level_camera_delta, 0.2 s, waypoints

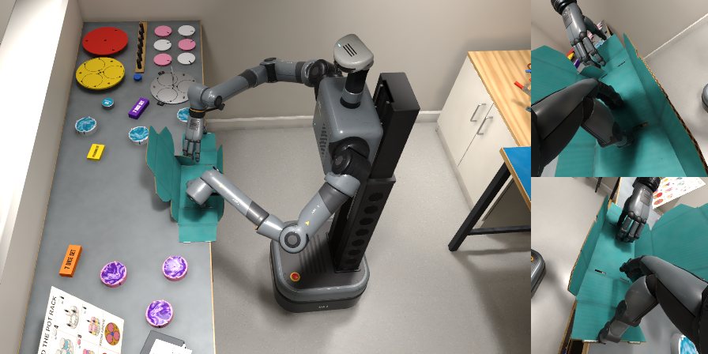R -184 1500 1325, 4 99 15, -25 15 -96, 96, tips 17 -19 119, 30 112 120, 6 112 121, -19 113 118. L -164 1539 1086, -1 100 0, 25 0 -97, 57, tips 17 -11 124, 27 -83 125, 6 -85 125, -16 -83 121. Base. Camera 2408, 4 79 62, 100 -5 0

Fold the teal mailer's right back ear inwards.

R499500486500499500500t500500499i500500500m500501500r500500500 L500518499500501499503t497500500i501493500m500500501r500500500 B500500500
